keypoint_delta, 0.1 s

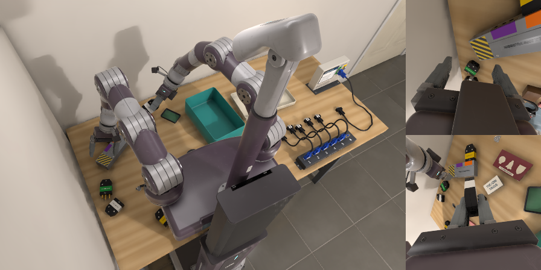R -141 1034 815, -53 79 -31, 22 49 85, 23. L -353 1147 635, -23 87 -44, 87 39 31, 88. Base. Camera 2044, 6 84 54, 100 -7 0

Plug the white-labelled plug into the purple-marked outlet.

R500500500505510519495488481 L497500508496503508505497492
